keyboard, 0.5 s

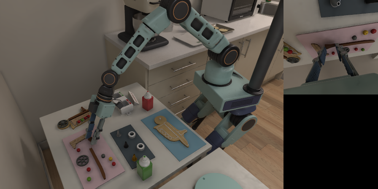R -224 660 577, -35 88 -32, 67 -1 -75, 36. Base. Camera 703, -1 60 80, 100 1 0

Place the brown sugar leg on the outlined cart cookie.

> d96 r50 w17 k1 q18 l1 x5
